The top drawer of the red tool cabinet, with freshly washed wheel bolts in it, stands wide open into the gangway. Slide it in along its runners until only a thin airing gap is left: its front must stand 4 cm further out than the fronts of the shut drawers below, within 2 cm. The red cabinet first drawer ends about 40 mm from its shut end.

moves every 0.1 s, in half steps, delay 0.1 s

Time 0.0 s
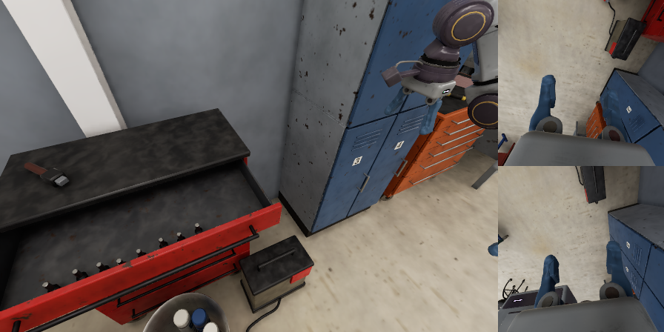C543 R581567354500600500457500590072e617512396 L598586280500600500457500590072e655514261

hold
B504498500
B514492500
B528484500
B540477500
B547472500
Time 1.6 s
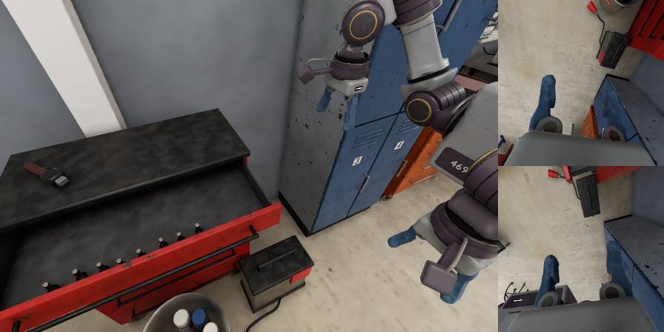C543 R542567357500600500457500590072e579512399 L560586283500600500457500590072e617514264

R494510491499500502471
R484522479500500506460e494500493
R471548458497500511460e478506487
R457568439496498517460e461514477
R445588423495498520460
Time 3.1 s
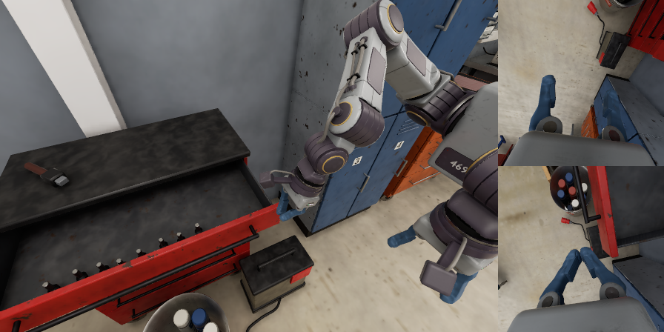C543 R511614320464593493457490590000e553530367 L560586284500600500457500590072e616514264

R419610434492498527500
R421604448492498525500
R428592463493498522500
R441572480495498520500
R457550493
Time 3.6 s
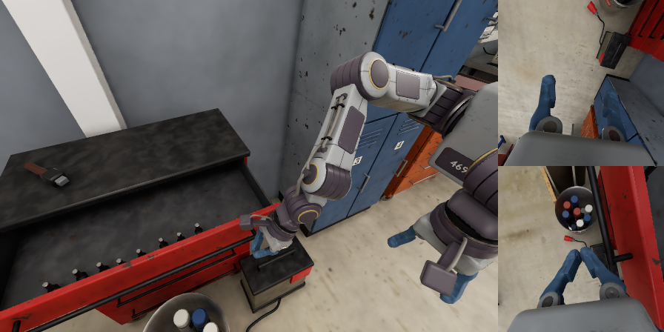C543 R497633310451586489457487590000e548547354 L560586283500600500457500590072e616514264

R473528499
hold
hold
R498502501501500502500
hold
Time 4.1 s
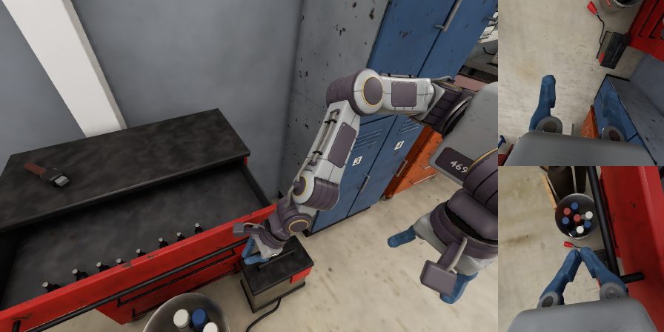C543 R494637310448584488458486590000e548551353 L560586283500600500457500590072e616514264

hold
R497500505
R495500512
R489500528
R480500542e489498538
R472500559
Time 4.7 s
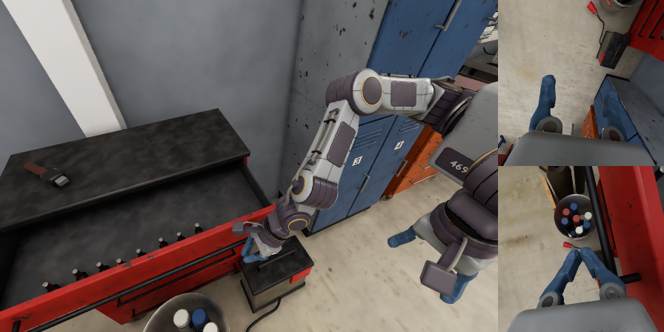C543 R493637312447584488458486589000e547550356 L560586283500600500457500590072e616514264

R465500573
R457500590
R454500594
R455500596
R455500596
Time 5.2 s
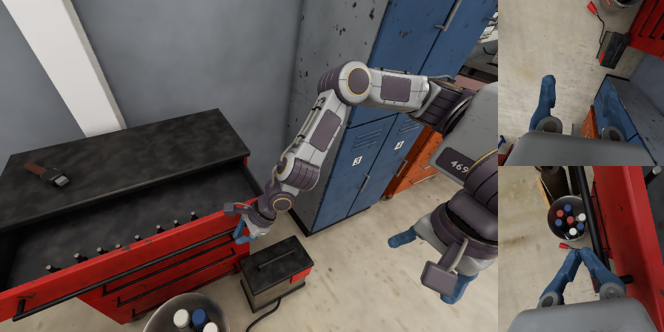C543 R486637326447584488457486589000e545550367 L560586283500600500457500590072e616514264

R455502596
R455502598
R456502594
R459500589
R465500579
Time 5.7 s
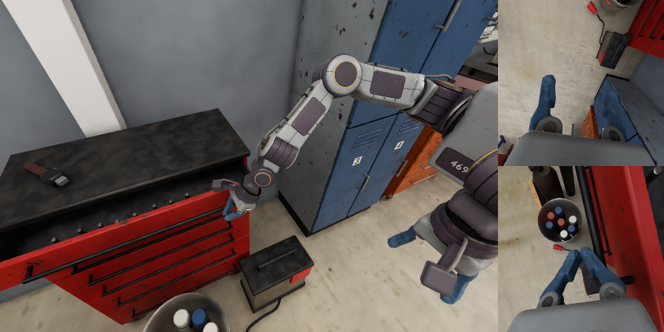C543 R477637344447584488457486589000e544551377 L560586283500600500457500590072e616514264

R471500565
R480500549
R486500535
hold
hold
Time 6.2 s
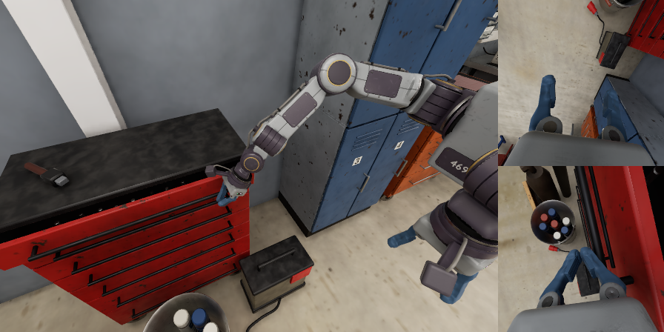C543 R473637354447584488457486589000e544552381 L560586283500600500457500590072e616514264

hold
R499500504
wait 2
R506498490
R514494476500500500540
R532482448500500500540
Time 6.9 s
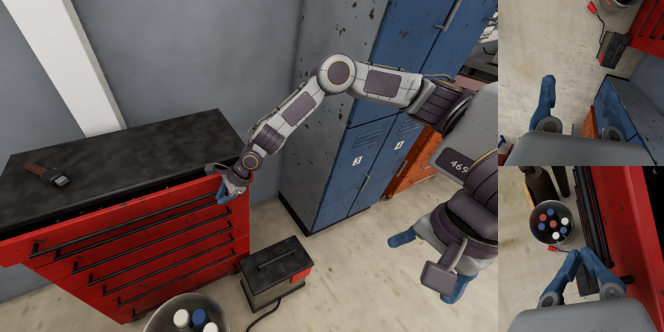C543 R473637354447584488458486590000e544551381 L560586284500600500457500590072e616514264

R547468426500500500540e508466482
R563446416500500500540
R570426418500500500540
R573412430500500500540
R568408445500500500540
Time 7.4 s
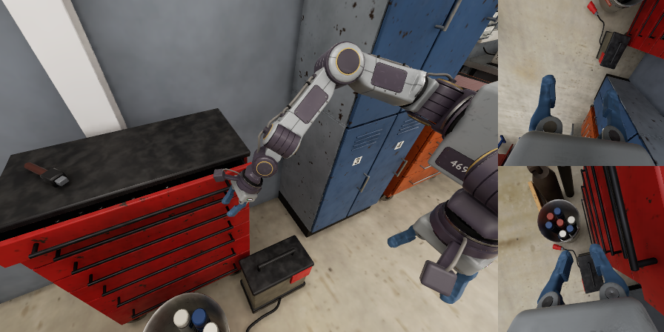C543 R483628340447584488458486590035e547541378 L560586283500600500457500590072e616514264

R556420463500500500532
R542438477
R524462488
hold
hold
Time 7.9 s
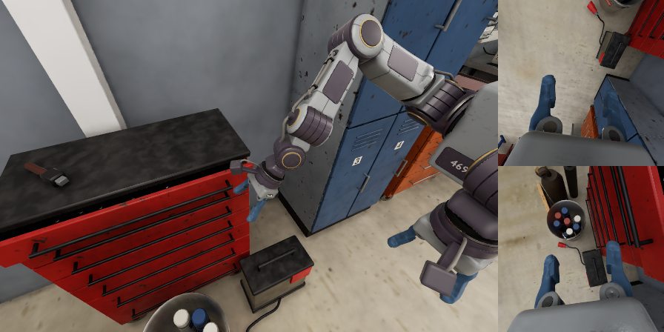C543 R492615334447584488458486590072e551533378 L560586283500600500457500590072e616514264

hold
hold
hold
hold
hold
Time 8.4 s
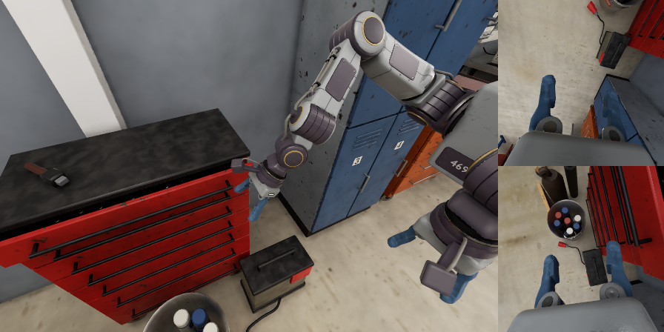C543 R492615334447584488458486590072e551533378 L560586283500600500457500590072e616514264

hold
hold
hold
hold
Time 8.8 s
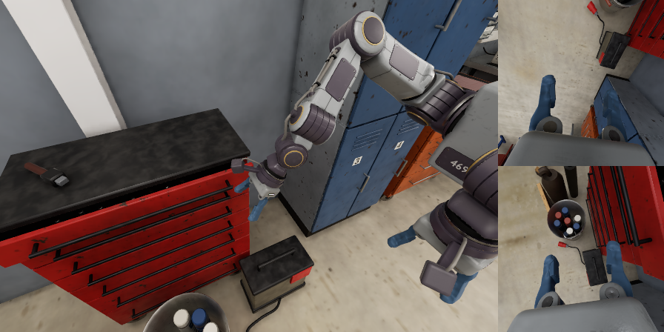C543 R492615334447584488458486590072e551533378 L560586283500600500457500590072e616514264

hold
hold
hold
hold
hold
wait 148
done
